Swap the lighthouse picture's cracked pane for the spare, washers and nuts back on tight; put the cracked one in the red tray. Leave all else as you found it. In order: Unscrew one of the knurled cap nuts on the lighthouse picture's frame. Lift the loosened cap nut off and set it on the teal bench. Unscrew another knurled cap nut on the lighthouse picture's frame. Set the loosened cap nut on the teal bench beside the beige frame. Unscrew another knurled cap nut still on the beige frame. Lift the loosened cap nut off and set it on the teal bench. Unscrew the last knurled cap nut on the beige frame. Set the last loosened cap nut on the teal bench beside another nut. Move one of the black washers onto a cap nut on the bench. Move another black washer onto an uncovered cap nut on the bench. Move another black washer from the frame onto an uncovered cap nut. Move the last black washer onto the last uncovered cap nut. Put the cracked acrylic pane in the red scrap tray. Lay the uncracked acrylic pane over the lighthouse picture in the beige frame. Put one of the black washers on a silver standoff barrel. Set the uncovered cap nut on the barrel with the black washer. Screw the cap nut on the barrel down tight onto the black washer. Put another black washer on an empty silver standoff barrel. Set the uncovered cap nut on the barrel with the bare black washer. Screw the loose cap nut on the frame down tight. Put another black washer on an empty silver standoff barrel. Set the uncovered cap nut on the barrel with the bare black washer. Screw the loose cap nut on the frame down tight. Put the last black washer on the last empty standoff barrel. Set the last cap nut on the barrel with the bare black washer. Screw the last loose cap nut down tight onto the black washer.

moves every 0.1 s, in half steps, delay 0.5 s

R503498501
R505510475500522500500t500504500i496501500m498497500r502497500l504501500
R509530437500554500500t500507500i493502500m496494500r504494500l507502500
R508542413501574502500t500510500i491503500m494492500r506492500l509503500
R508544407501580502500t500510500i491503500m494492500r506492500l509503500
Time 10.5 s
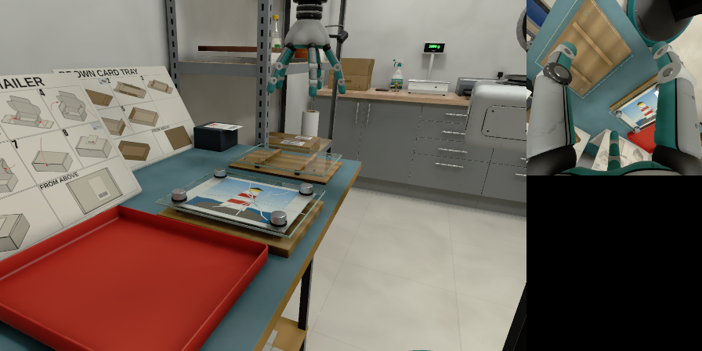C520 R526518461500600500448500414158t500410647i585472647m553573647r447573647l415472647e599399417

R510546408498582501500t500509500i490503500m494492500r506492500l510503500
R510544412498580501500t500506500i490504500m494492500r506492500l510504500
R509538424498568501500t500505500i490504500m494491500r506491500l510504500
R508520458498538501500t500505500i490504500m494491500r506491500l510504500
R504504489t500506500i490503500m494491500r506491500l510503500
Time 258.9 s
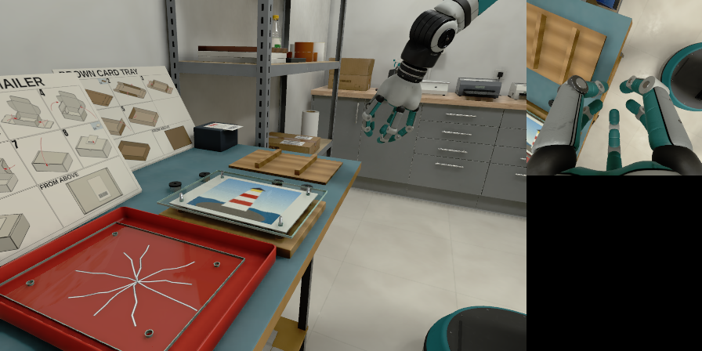C520 R575544459480593531550537422041t500472647i526491646m516522646r483523646l474491646e671428451

B530552500
B532556501
B533558501
B534559501
B533559501
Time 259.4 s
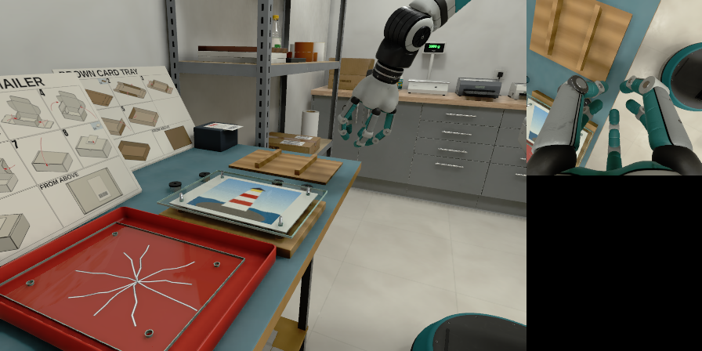C520 R555544448480593531550537422041t500472647i526491646m516522646r483523646l474491646e654428441

B532558500
B531555500
B529550501
B526545501
B522539500
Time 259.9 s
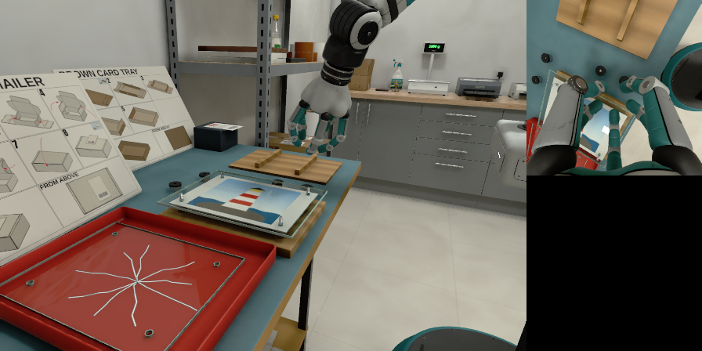C520 R524544430480593531550537422041t500472647i526491646m516522646r483523646l474491646e623428423

B518533500
B514525500
B510517500
B505508500
hold
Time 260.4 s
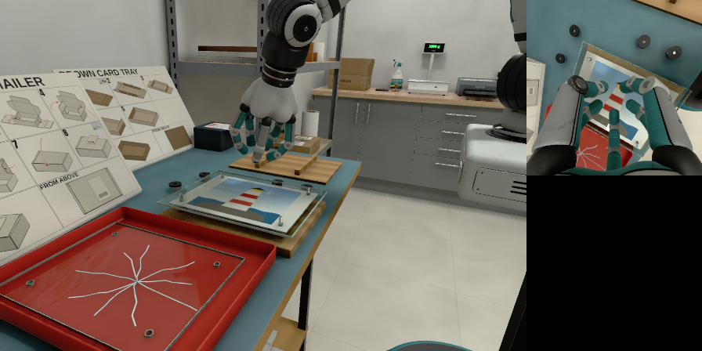C520 R496545414480593531550537422041t500472647i526491646m516522646r483523646l474491646e595428407

hold
hold
hold
R534508524491528495500
R571514551483554493500
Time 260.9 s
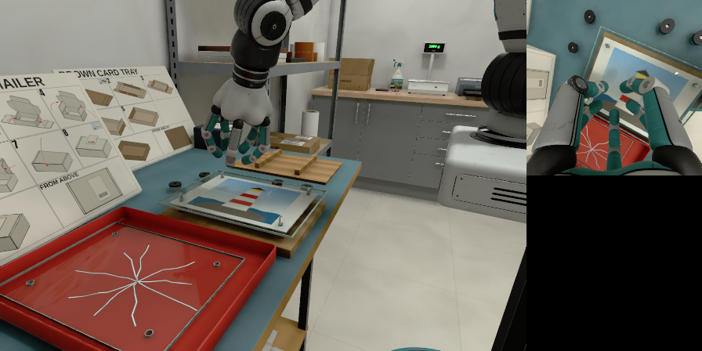C520 R486545408480593531550537422041t500472647i526491646m516522646r483523646l474491646e583428400

R585516562479562492500
R585516562478564495500
R584518560479564497500
R583518558478564500500
R584518560477564502500
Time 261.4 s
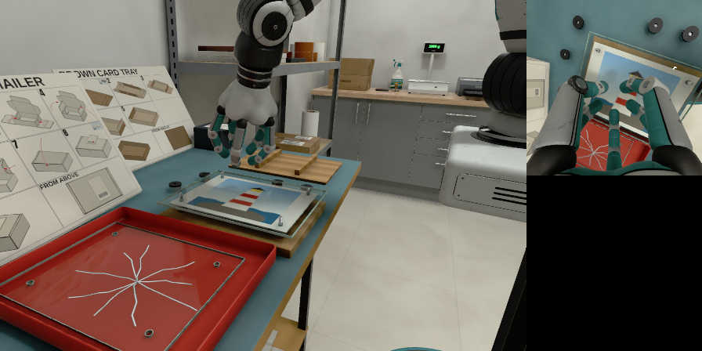C520 R492546411486594530540533414041t500472647i526491646m516522646r483523646l474491646e583428401

R583520558479564503500
R567526548485564505500
R547530533489560505500
R526520517495536503500
hold
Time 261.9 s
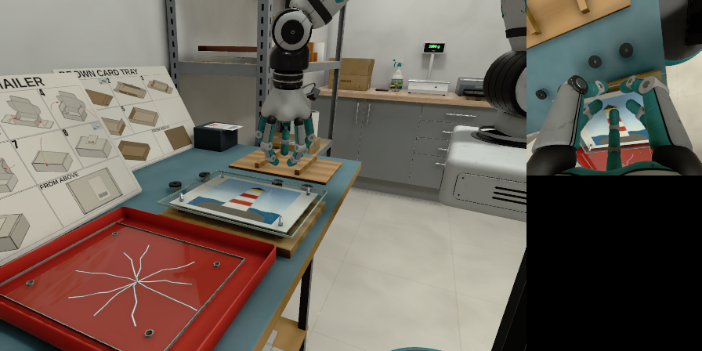C520 R515551427501599512482512402041t500472647i526491646m516522646r483523646l474491646e591425408

hold
hold
R503524501
R503548501
R503556501
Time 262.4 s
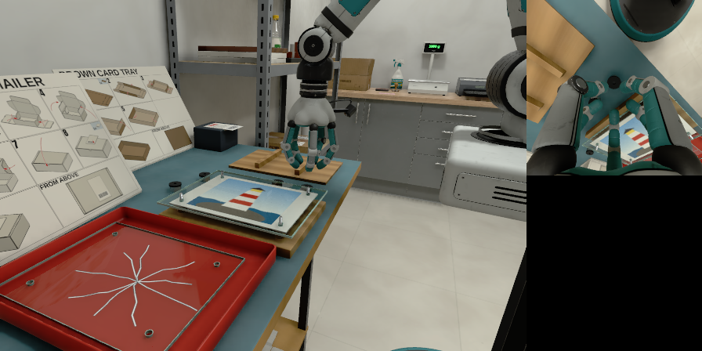C520 R527558436500600500439499420041t500472647i526491646m516522646r483523646l474491646e596423413

R503548501
R505536502
R503524501t500502499m499499500r501499500l501500500
R503512501500502500500t500506499i496502500m497496500r503496500l504501500
Rt500505500i493503500m495494500r505493500l507502500
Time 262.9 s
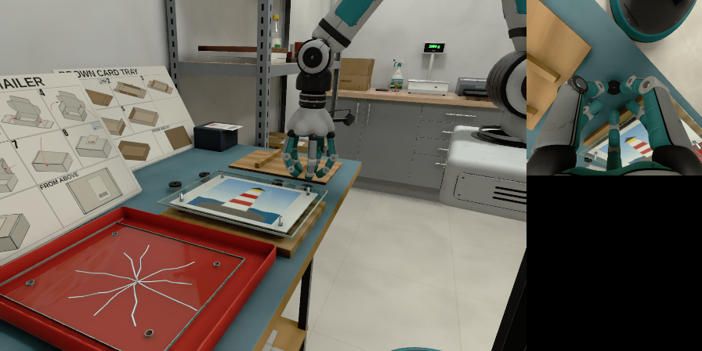C520 R527565436500600500440500420041t500472647i526491646m516522646r483523646l474491646e592425414

Rt500504500i491503500m497496500r503496500l504501500
Rt500504500i496501500m497496500r503496500l504501500
Rt500504500i496501500m498497500r503497500l504502500
Rt500501500i499500500m500499500r501499500l500501500
Rt500502498i494502497m497495497r503496497l504502497
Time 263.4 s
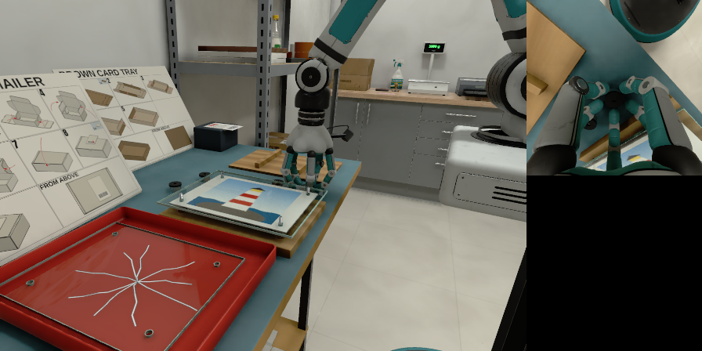C520 R528572436500600500439500421035t500475646i525492646m515521646r485521647l476492646e585428417

R503500501t500506496i490503494m494491494r505492494l509503495
Rt500505497i491503495m495493495r504493495l508502496
Ri492503496r504494497
Rt500505498
R504500500
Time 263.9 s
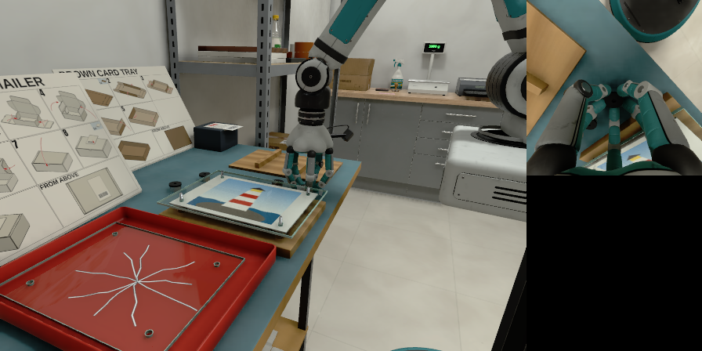C520 R528572436500600500439500421027t500478647i519494647m513517647r488517647l479493647e585428417

Ri492502496l507504496
Rm495493496r505494496l508504496
R503498501
Ri491502496
R503494501
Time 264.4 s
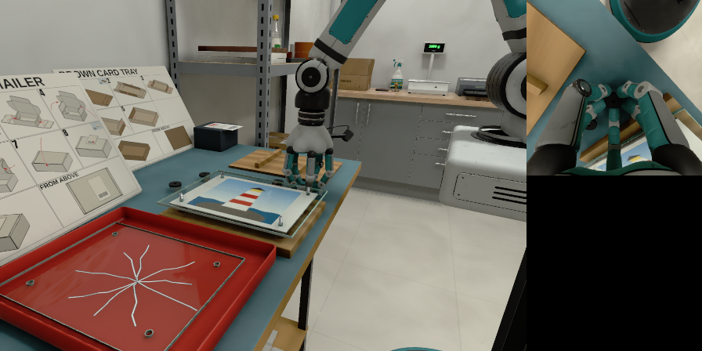C520 R528573436500600500439500421025t500479646i518494646m512516646r488516646l480493646e585428417

R503486501500496500500
R503474501501484502500
R503464501501470502500
R504448498500458500500
R501426497500454500500
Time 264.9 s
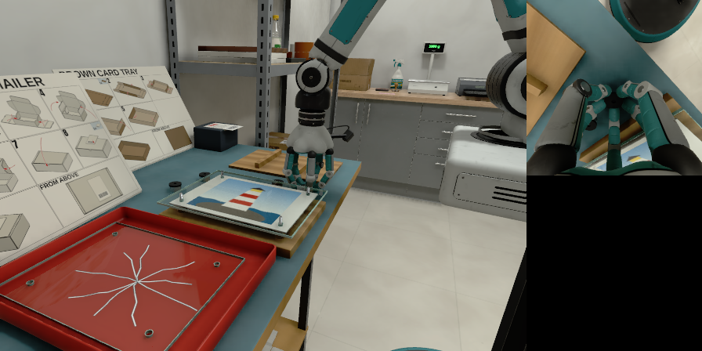C520 R528573436500600500439500421025t500479646i518494646m512516646r488516646l480493646e585428417

R500424476500450500500t500507497i490503495m495492496r505493496l509504496
R494442436500446500500i489503494m494491495r506492495l510504495
R491468402499446498500t500507496
R490488385499450498500
R492498409498462501500
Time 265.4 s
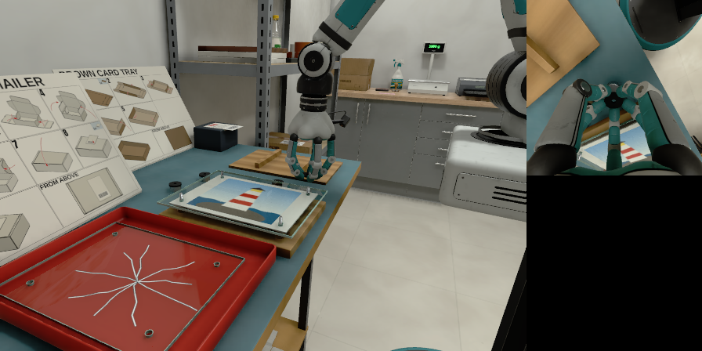C520 R528563436500600500461500408025t500479646i518494646m512516646r489516646l480493646e591425415

R497500457498482501500
hold
hold
hold
hold
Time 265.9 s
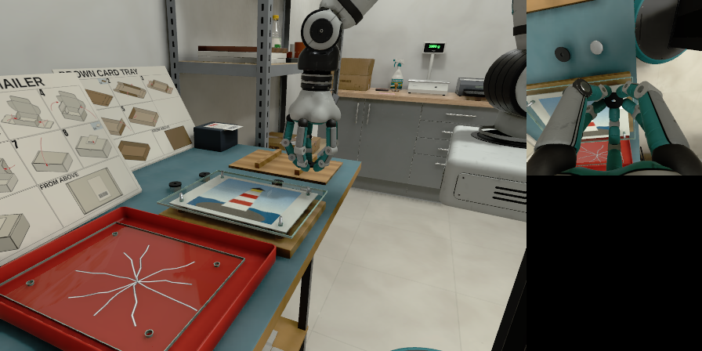C520 R525552414500600501508501400024t500479645i518494646m512516646r489516646l481493646e601422407

R502524499
R502548499
R503546501
R503530501
R503516501
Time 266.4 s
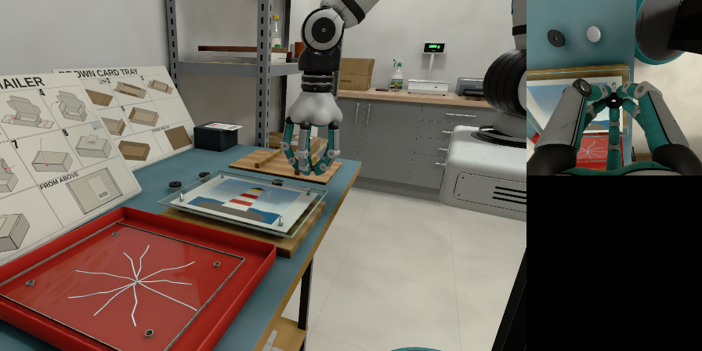C520 R525552411500600500512500401024t500479645i518494646m512516646r489516646l481493646e601422406

R503508501
R503506501
R503504501
R503502501
Rt500507497r505491496
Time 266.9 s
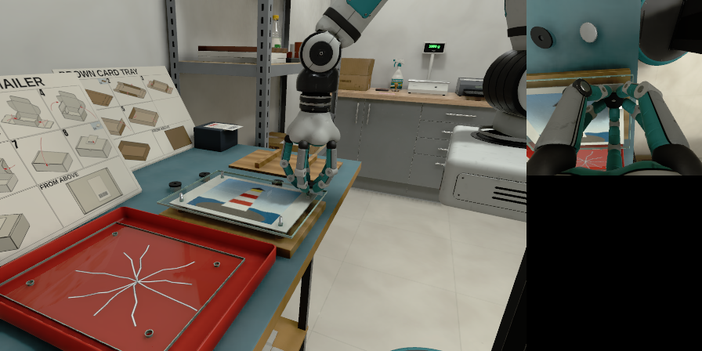C520 R525562411500600500512500401024t500479645i518494646m512516646r489516646l481493646e594423407

hold
hold
R503500501t500503499i494501498m497495498r503496498l505502498
R503500501500502500500t500500499i499500500m500499500r500500499l500501500
R503500501t500499500i501500500m500501500r500501500l499500500
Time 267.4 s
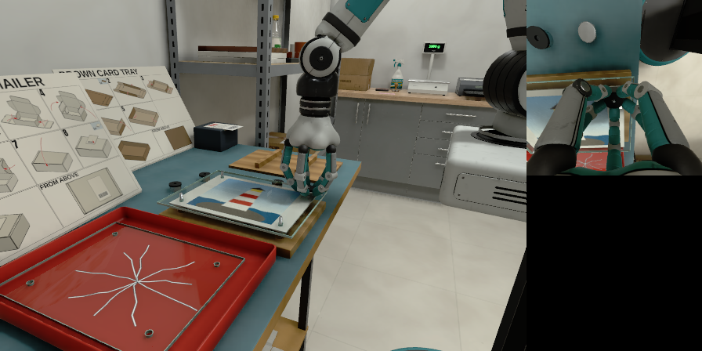C520 R525563411500600500512500401024t500479645i518494646m512516646r489516646l481493646e592424407

Rm500501500
Rt500499500i501500500m501501500r500501500l499500500
Rr499501500
Rt500496499i504498499m503504499r497504499l496499499
R503496501
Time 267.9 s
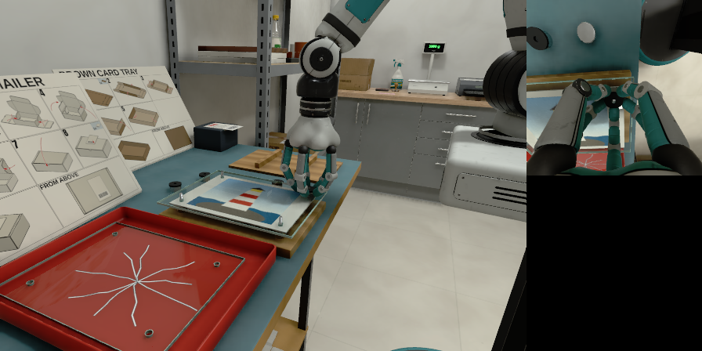C520 R525563411500600500511500401026t500478646i519494646m512517646r488517646l480493646e592424407

R503488501500502500500t500498500i505498500m503504500r497504500l497499500
R503478501500508500500t500499501i504499501l498499501
R502468499500520500500t500499501l498500501
R503464512500530500500t500498501m501501501r499501501
R507468548500534500500
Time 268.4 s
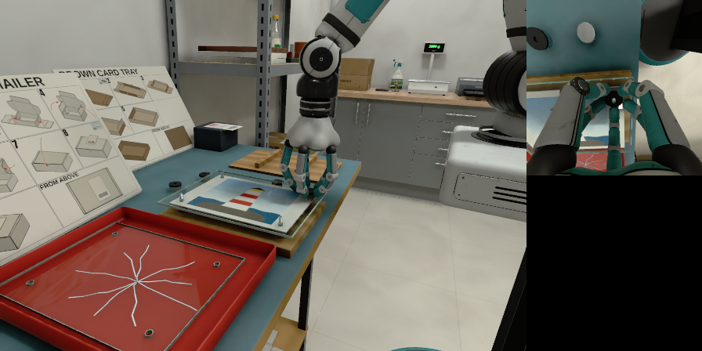C520 R525563411500600500511500401032t500475645i521493646m514519646r486519646l477492646e592424407

R511478583500534500500i501500500
R512492605500536500500
R512508600500536500500
R509530566500536500500
R505540533502530499500
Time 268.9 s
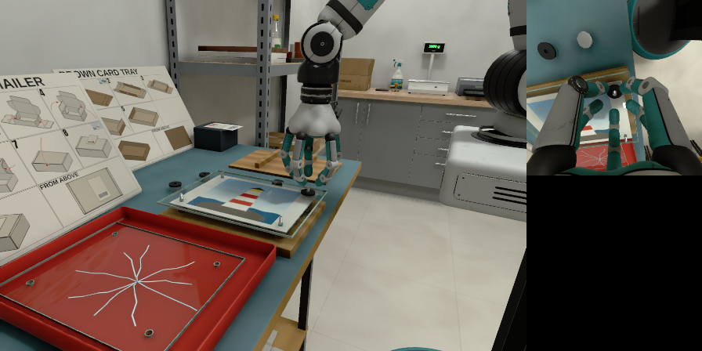C520 R525557413500600500494500400039t500473646i526492646m516522646r484522646l474492646e597423407

R503528512502516499500
hold
hold
hold
R503520501
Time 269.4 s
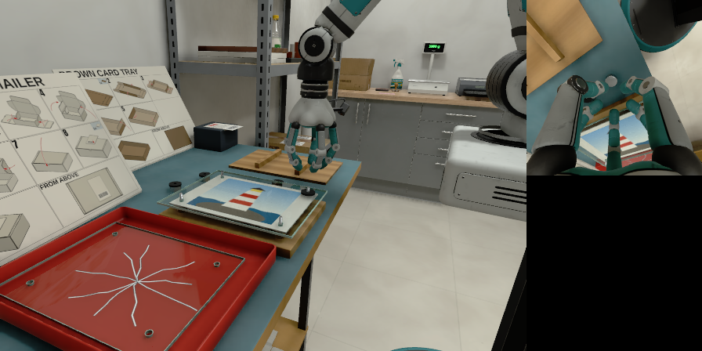C520 R528559435500600499462499408040t500472646i526492646m517523647r483523647l474492646e596423413

R501542502t500501500i499500500m499499500r501499500l501500500
R501550502i498500499m498498499r502498499l502500499
R501542502501502502500t500505498i493502497m495494497r505494497l507502497
R503532501t500502500i499501500m499498500r501499500l501500500
R503522501t500502499i498501499m499498499r502498499l502501499
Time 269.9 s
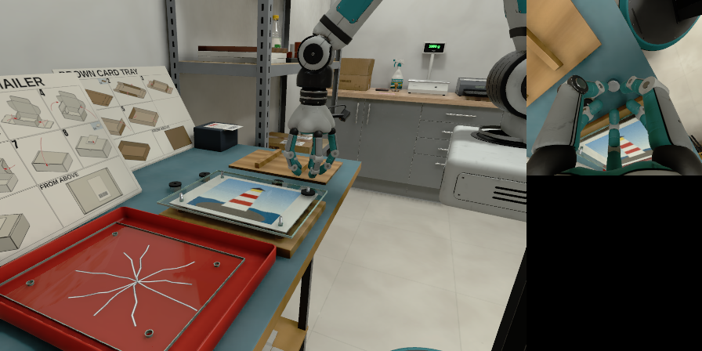C520 R528562436500600500458500409040t500472646i526492646m517523647r483523647l474492646e594424414

R503510501t500499501i503499502m502502502r499502502l497499502
Rt500502501i499500502m499499501r501498501l501500502
Rt500503501m498498501
R503498501500502500500t500504500i496501500m498497500r502496500l504501500
Rt500505500i495502500m497496500r503496500l506502500
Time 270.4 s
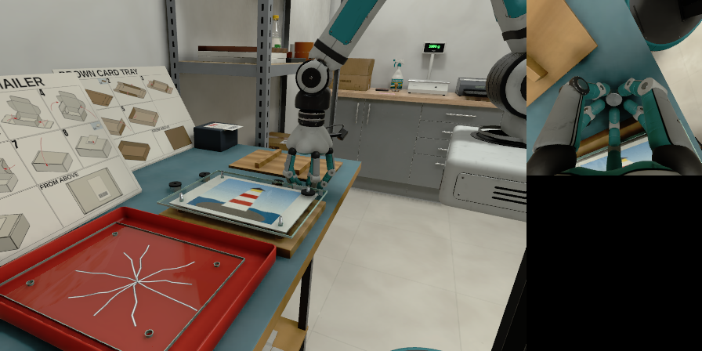C520 R528573436500600500457500410032t500475646i523493645m514519645r486519645l477493645e585428417

Rt500501500i498500499m500499500r500499500l502501499
Rt500503499i494502498m497496498r503496498l506502498
Rt500506496i491503495m494492495r506492495l509503495
R503498501500498500500t500508496i489504494m493490494r507490494l511504494
R503490501500494500500m494492495
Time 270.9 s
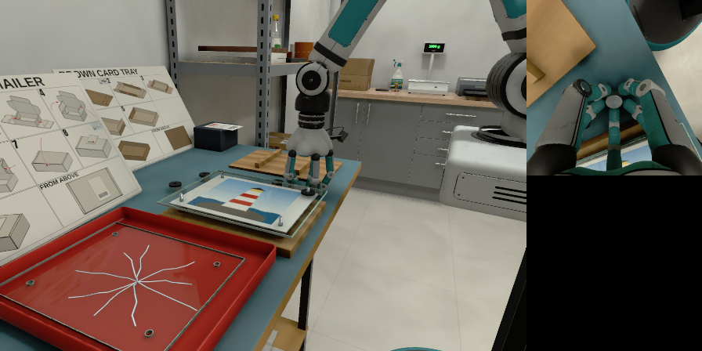C520 R528574436500600500456500410027t500479646i522493647m513517646r488517646l479493647e584428417

R503480501500486500500i492503496r506492495l509503495
R503468501500466500500
R503458501498446501500
R503442501498438501500
R502430499500438500500
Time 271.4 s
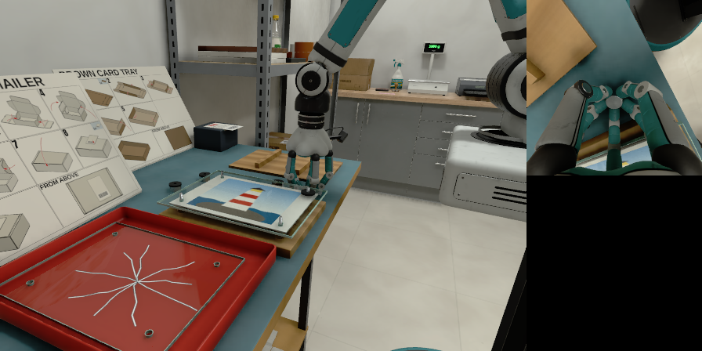C520 R528574436500600500457500410021t500481646i517494645m510515645r489515646l482494646e583428417

R501428488500436500500
R500434471500434500500
R497456442500432500500
R494478414500434500500
R493492401499438498500
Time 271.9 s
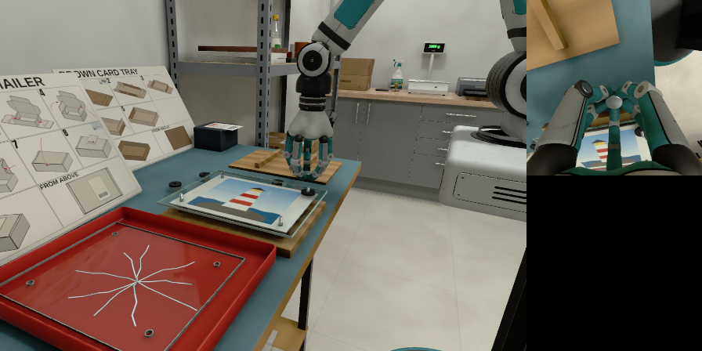C520 R527563436500600500498500400021t500481646i517494645m510515645r489515646l482494645e591425415

R493498406499444498500
R495500443498466501500
hold
hold
R501498502498500501500m495492496r505491495l509502495
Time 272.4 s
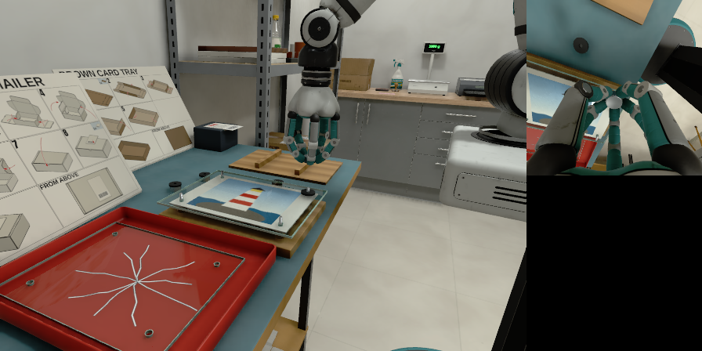C520 R526551421500600501557501418021t500481646i517494645m510515645r489515646l482494645e602421409

hold
hold
R503524501
R501548502
R501546502
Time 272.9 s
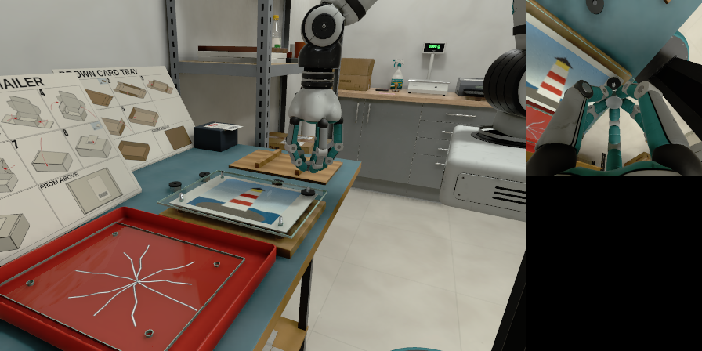C520 R525551411500600500573500432021t500481646i517494645m510515645r489515646l482494645e602421406

R503528501500498500500
R504514500500482500500
R503508501501462502500
R503506501501454502500
R503504501500458500500
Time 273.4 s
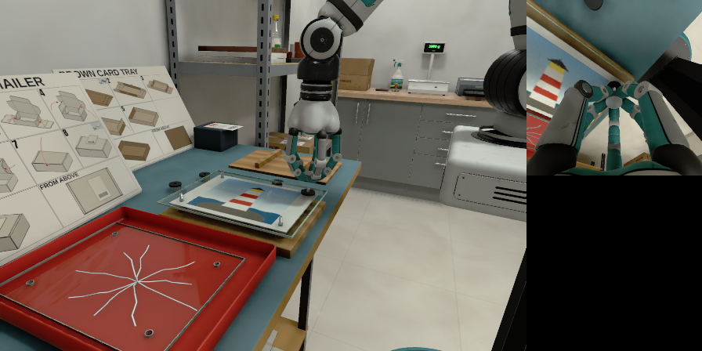C520 R525557411500600500573500432021t500481646i517494645m510514646r489515646l483494645e598422406

R503502501500474500500
Ri491502496l509503495
hold
hold
R502500499t500509496i489503494m494490494r507490494l511504494
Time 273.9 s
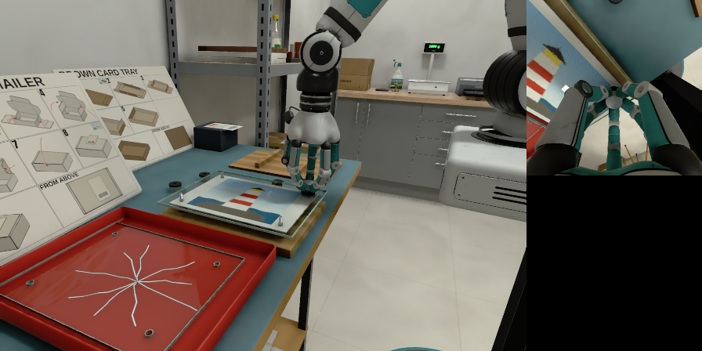C520 R525561411500600500589500454021t500481646i517494645m510514646r489515646l483494645e594423407

R502504499t500509495m494490493r507489493
hold
R501500502500506500500l511503494
R501500502500544500500i489504494m493491494
R503500501500582500500
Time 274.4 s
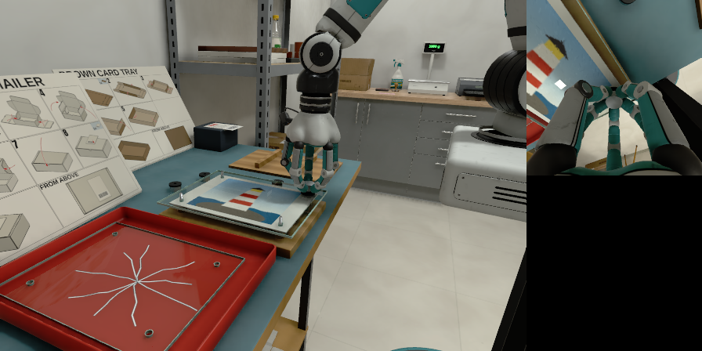C520 R525561411500600500592500461021t500481646i517494645m510514646r489515646l483494645e594424407

R503500501500600500500
R502500499500604500500
R502500499500604500500
R503500501500604500500
R503500501500604500500
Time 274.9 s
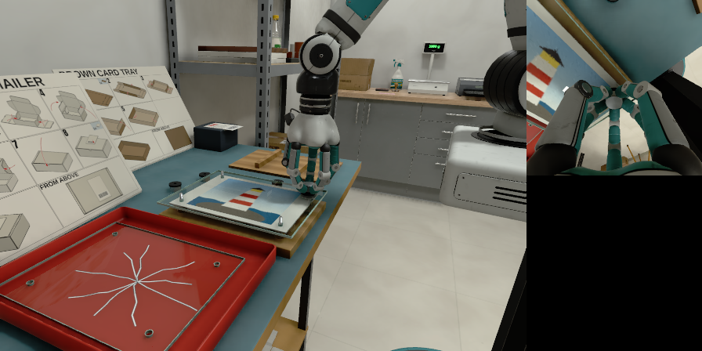C520 R525562411500600500581500441020t500482645i517493645m511514645r490515645l483495645e593424407

R503500501500604500500i489506494r505489494l511502494
R502500499500604500500
R502498499500602500500
R503498501500602500500
R503500501498604501500
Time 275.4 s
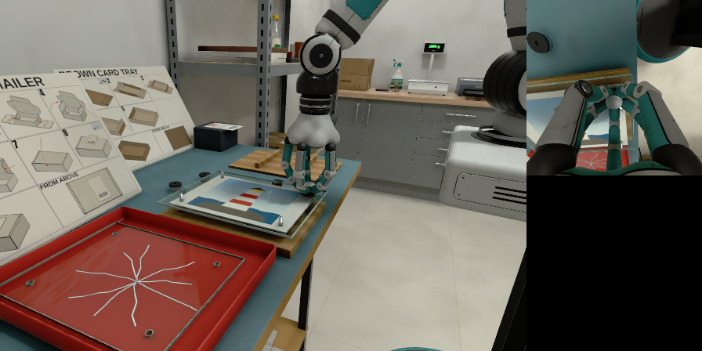C520 R525562411500600500496500400020t500481645i517493645m511514645r490515645l483495645e593424407

R502500499498604501500
R502498499500604500500
R502498499500604500500
R503500501500604500500
R503500501500604500500
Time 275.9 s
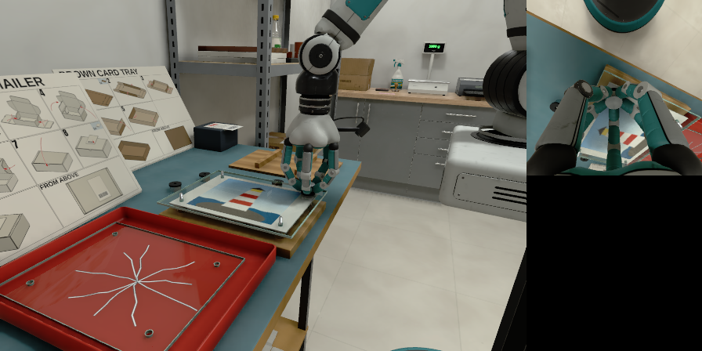C520 R525562411500600500415500447020t500481645i517494645m510514645r489514645l483494645e593424407

R503498501500604500500
R503498501500604500500
R502500499501604502500
R502498499501604502500
R503498501498602501500
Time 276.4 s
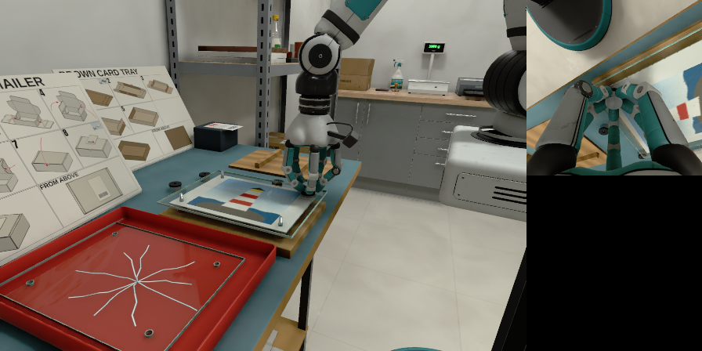C520 R525562411500600500409500542020t500481645i516494645m510514645r489514645l483494645e593424407

R503500501498602501500
R502498499500604500500
R502498499500604500500i490503494r507489493l512503494
R502500499501604502500
R503498501501604502500
